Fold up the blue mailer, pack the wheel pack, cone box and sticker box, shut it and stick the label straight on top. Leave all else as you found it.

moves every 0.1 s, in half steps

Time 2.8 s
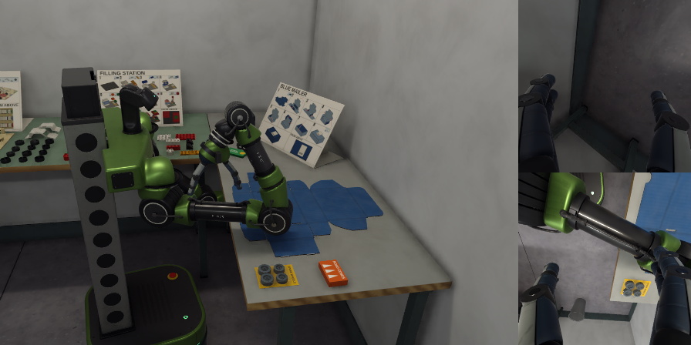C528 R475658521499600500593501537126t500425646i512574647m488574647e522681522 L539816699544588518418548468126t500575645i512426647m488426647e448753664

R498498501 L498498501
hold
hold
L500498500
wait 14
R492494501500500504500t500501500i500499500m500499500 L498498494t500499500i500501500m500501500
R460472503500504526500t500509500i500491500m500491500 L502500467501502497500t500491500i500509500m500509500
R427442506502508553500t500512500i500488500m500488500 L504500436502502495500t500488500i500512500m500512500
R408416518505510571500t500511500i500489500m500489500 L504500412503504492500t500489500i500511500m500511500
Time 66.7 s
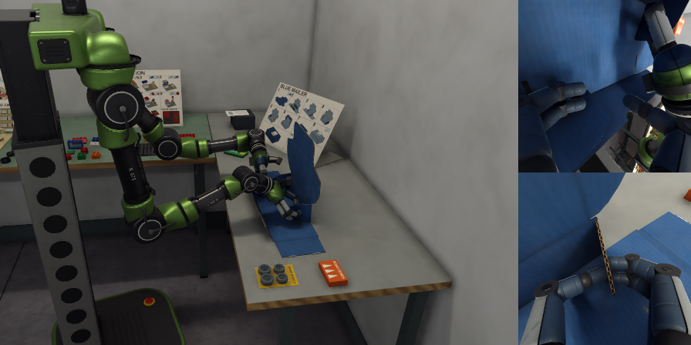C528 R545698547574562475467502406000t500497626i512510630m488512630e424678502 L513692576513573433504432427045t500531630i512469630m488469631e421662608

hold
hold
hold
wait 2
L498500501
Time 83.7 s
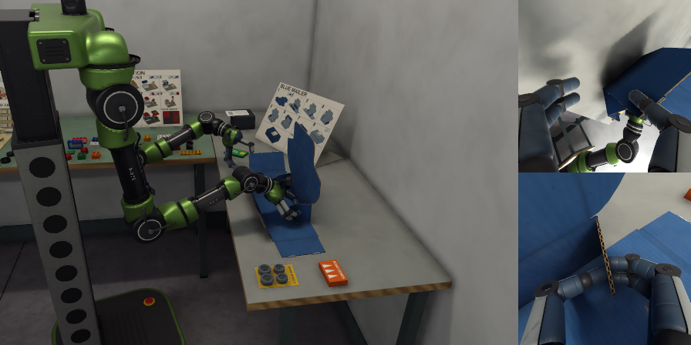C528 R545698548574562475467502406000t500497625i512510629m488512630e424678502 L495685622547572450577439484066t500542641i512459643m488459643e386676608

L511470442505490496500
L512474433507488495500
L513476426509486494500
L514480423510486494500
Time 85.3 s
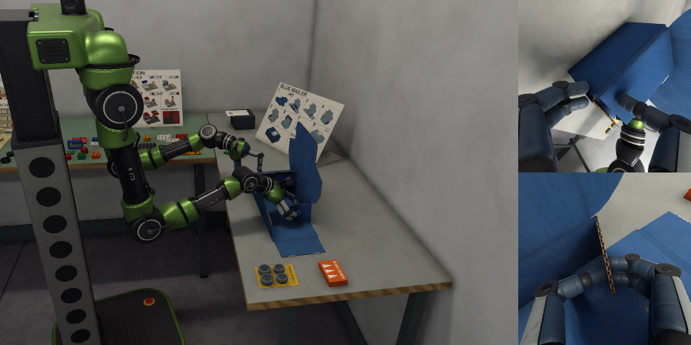C528 R544698548574562475467502406000t500497625i512510629m488512630e424678502 L507684593558571461570432479034t500524629i512472632m488473634e380678600

L513504488501540502500t500494496i500508496m500507494
L509504485503540503500t500496499i500508498
L507504486510530509500t500499502i500505500m500502500
L507508486519518516500
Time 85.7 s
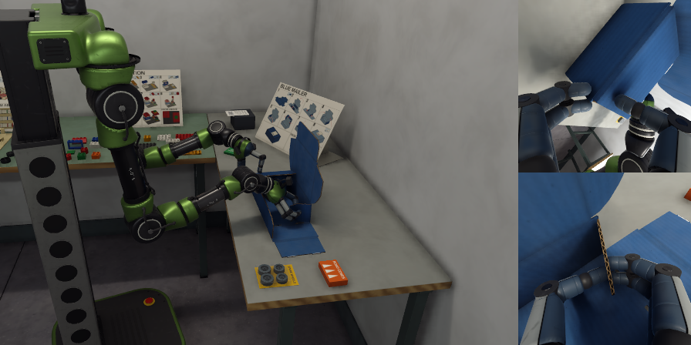C528 R545698548574562475467501406000t500497625i512510629m488512630e424678502 L508685592547574453566435463027t500521627i512476630m488478629e389676603

L507514486529508523500t500501502i500503500m500500501
L508516488532504526500t500502502
L508522488535502527500t500503502m500499501
L506526489535500527500
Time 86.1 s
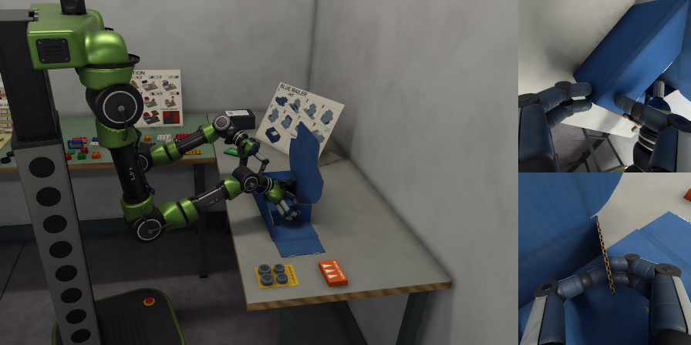C528 R544698548574562475467501406000t500497625i512510629m488512630e424678502 L508686591535587467573452451027t500521627i512476629m488477630e396674603

L506530489536500526500i500501501
L507530491536500526500
L505532491538506524500t500502502
L503532492539512521500
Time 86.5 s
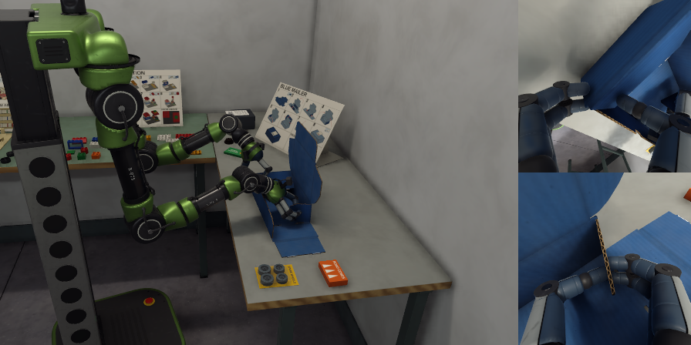C528 R544698548574562475467502406000t500497625i512510629m488512630e424678502 L509690591522597486577474442032t500524628i512474630m488476630e402672601

L501534493538518519500
L500532496536518520500m500501500
L500532496530514516500m500500501
L501530497524510512500
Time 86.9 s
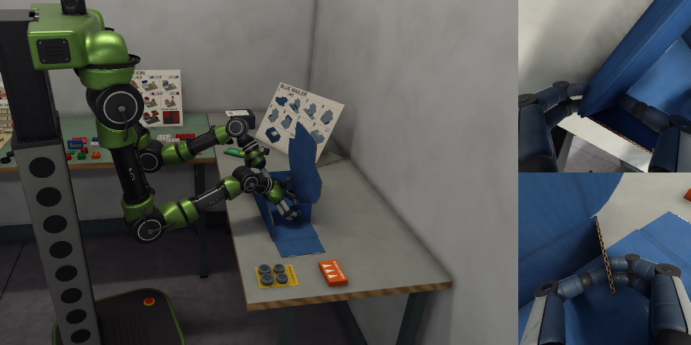C528 R545698548574562475467502406000t500497625i512510629m488512630e424678502 L509694590513599503573493432033t500524629i512473631m488475631e408670598

L500528500518506508500
L498526501516504507500m500501499
L496524506
L492520507
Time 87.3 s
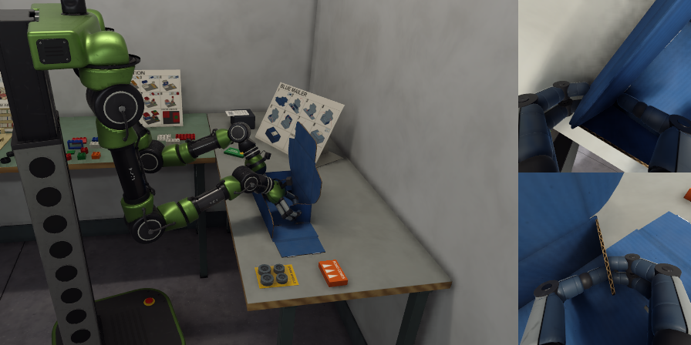C528 R545698548574562475467502406000t500497625i512510629m488512630e424678502 L508699591509599513571502430033t500525629i512474631m488476630e409670597

L490516513
R490530497 L486512514
L485512517
L485512517t500503500i500496500m500496500
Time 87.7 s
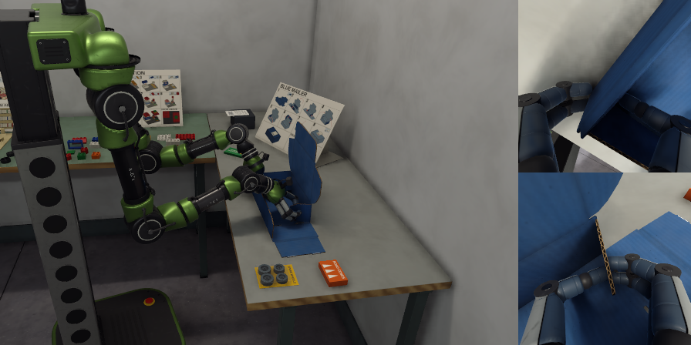C528 R545698547574562475467502406000t500497625i512510629m488512630e424678502 L507700592509599513571502430034t500527630i512477631m488476630e407671597

L489510515t500507499i500493500m500493500
Lt500506499i500493500
Lt500505500
hold
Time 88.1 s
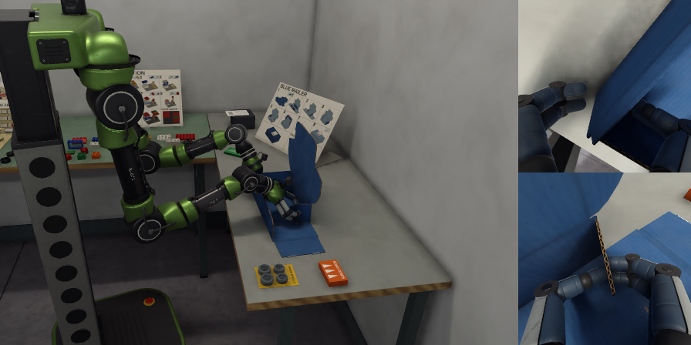C528 R545698548574562475467502406000t500497625i512510629m488512630e424678502 L506701593509599513571502430048t500534629i512469631m488469630e406671598

L500500500500500500500t500501501
Lt500499501
hold
Lt500498500
Lt500498500
Lt500497500
L500504504
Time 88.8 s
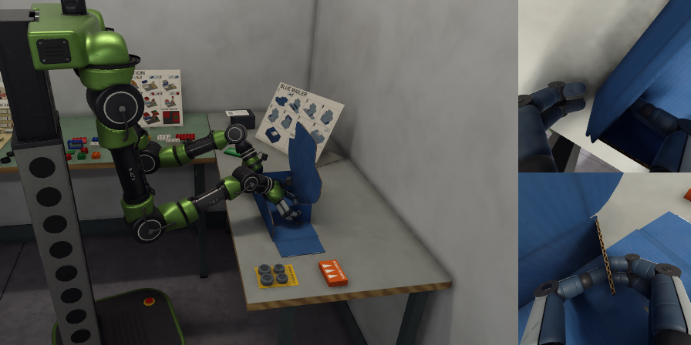C528 R545698548574562475467502406000t500497625i512510629m488512630e424678502 L506701593510599513571502430048t500534630i512469631m488469630e406671598

L499506509499500503500t500498500i500502500m500501500
L497506510t500499500i500505500m500505500
hold
L498504505501498502500t500499500i500505500m500505500
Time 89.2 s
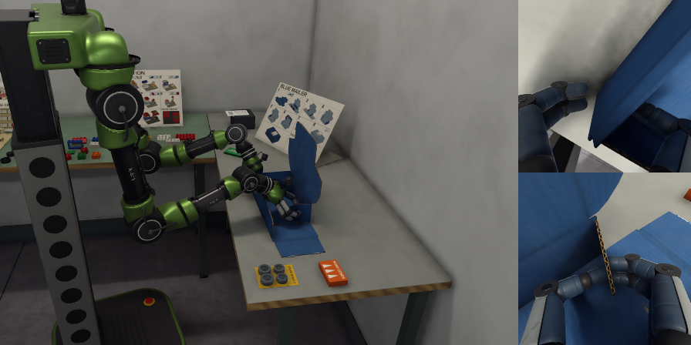C528 R544698547574562475467502406000t500497625i512510629m488512630e424678502 L506701594509599512571502429045t500534630i512473631m488472630e406671598

Li500505500m500505500
L500504504i500505500m500505500
Li500505500m500505500
Li500505500m500505500
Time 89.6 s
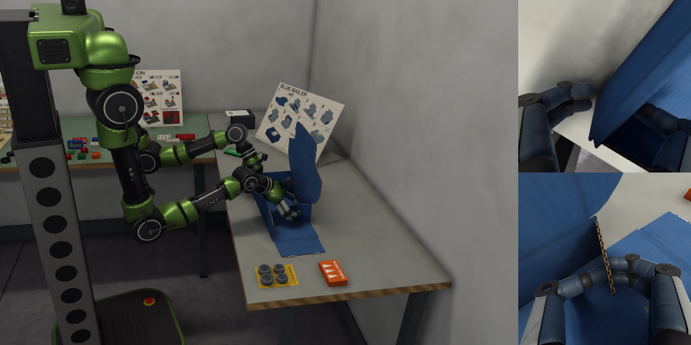C528 R544698547574562475467502406000t500497625i512510629m488512630e424678502 L505701594508599512571503430040t500535630i512478631m488478630e406671598

Li500505500m500505500
Li500505500m500505500
Li500505500m500505500
Li500505500m500505500
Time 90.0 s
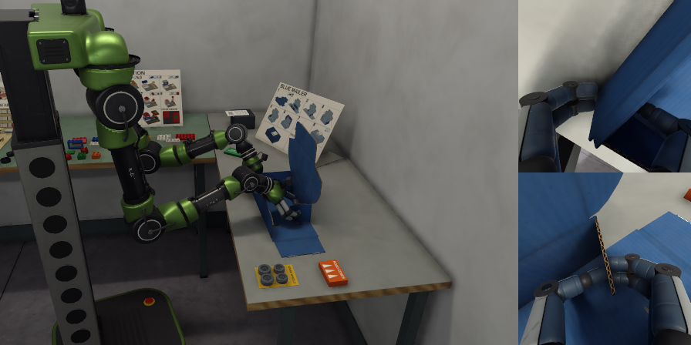C528 R544698547574562475467502406000t500497625i512510629m488512630e424678502 L505701594508599512571503430035t500535630i512483631m488483630e406671598

Li500505500m500505500
Li500505500m500505500
Li500505500m500505500
Li500505500m500505500
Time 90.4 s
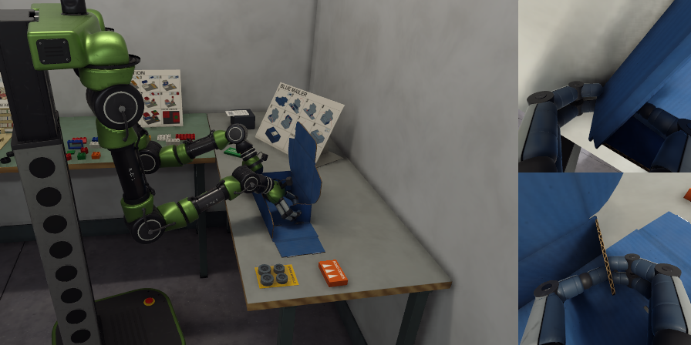C528 R544698547574562475467502406000t500497625i512510629m488512630e424678502 L505701594508599512571503430028t500535630i512490631m488489630e406671598

Li500505500m500505500
Lt500497499i500501499m500500499
Lt500489497i500504497m500504497
Lt500483493i500508494m500508494
Lt500480492i500511493m500511494
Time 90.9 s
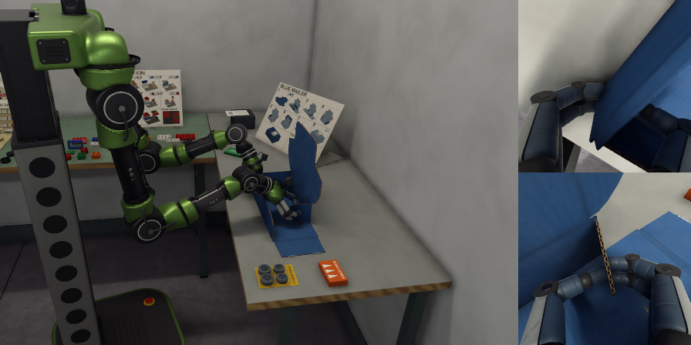C528 R544698548574562475467502406000t500497625i512510629m488512630e424678502 L505701594508599512571503430024t500532629i512492630m488491630e406671598

Lt500483493
L501498502
L503496501
L503494501i500510494
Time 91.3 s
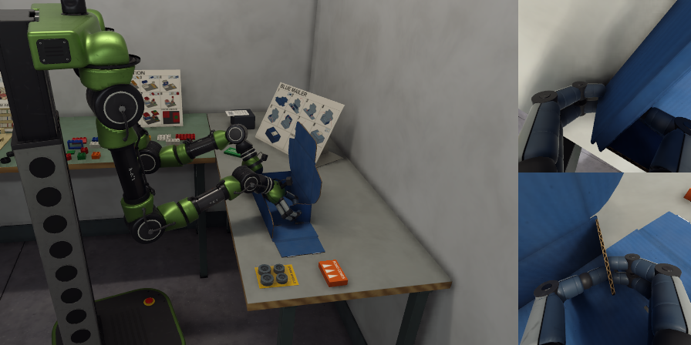C528 R544698548574562475467502406000t500497625i512510629m488512630e424678502 L505701594508599513571503430019t500529628i512493630m488493629e406671598

L503492501m500510494
L503490501
L503488501
L503488501
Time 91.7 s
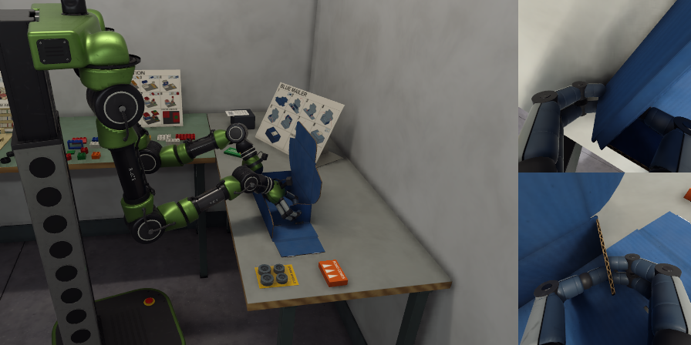C528 R545698548574562475467502406000t500497625i512510629m488512630e424678502 L505700594508599513571504430017t500527627i512493630m488494629e406671598

hold
Lt500489496i500511493
hold
Lt500491496i500512491
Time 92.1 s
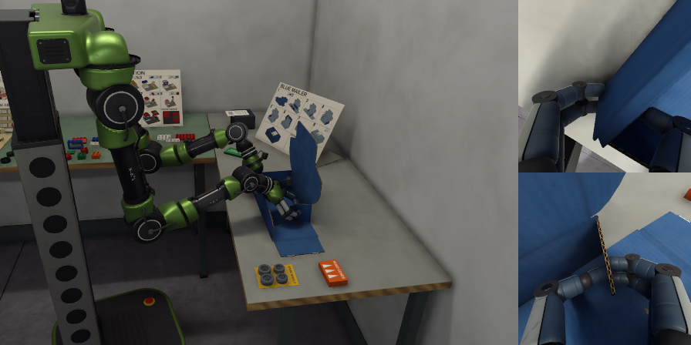C528 R545698548574562475467502406000t500497625i512510629m488512630e424678502 L505700594508599513571503430015t500526627i512493631m488495629e407671598

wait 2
L500494500
hold
L500492500
L500492500
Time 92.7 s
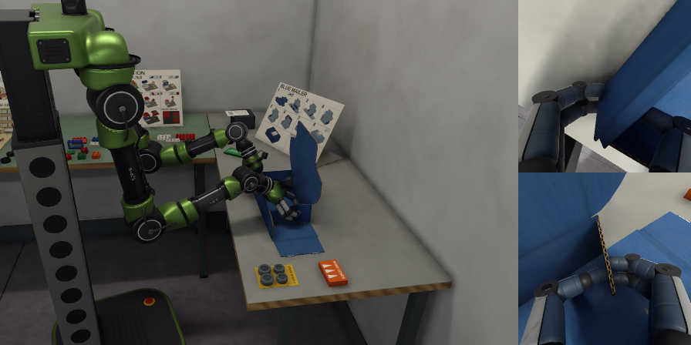C528 R545698547574562475467502406000t500497625i512510629m488512630e424678502 L505699594508599513571503430015t500526627i512493630m488495628e407671598

L500490500
hold
L502492499
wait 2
L500504500
